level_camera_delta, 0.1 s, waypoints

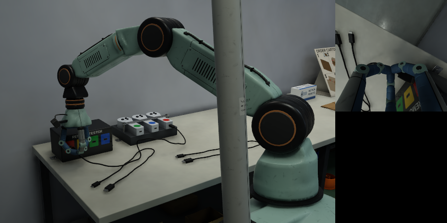R -283 474 1094, 4 99 -16, -53 16 83, 0, tips 0 -5 133, 7 2 134, -6 2 133. Base. Camera 525, 0 29 96, 100 -1 0

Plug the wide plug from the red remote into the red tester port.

R497499503490500514532t500523476i469484460m530484462 B500500500
